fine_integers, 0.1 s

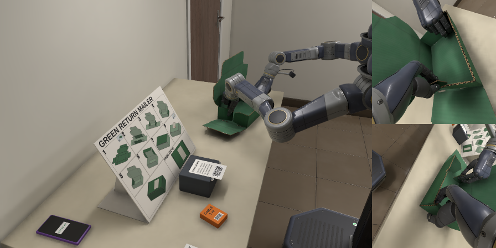R 507 -165 24, 15 -16 -97, 15 98 -14, 26, tips 15 25 124, 23 66 125, 6 66 125, -10 43 63, -21 39 54. L 609 30 44, 24 3 -97, -18 98 -1, 0, tips 16 -39 124, 24 -51 126, 5 -51 125, -10 -43 56, -22 -42 51. Base. Camera 202 1237 742, 40 -76 -51, -89 -46 -2
50677,-16459,2422,2004,29596,-2277,2648,1500,2459,12406,2348,6567,12498,604,6648,12479,-1038,4321,6252,-2143,3948,5355,60901,3047,4392,-2583,28827,194,0,1649,-3919,12387,2393,-5050,12564,544,-5063,12477,-1031,-4282,5621,-2201,-4152,5111,0,0,0

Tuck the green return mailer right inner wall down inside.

50707,-16560,2167,2024,29630,-2312,3414,1500,2159,12406,2348,7167,12498,604,7247,12479,-959,4033,6605,-2160,3950,5704,60925,3175,3522,-2584,28899,299,0,2633,-7891,9999,1736,-3002,11510,431,-3546,11572,-999,-4295,5610,-2133,-4068,5195,1,0,1
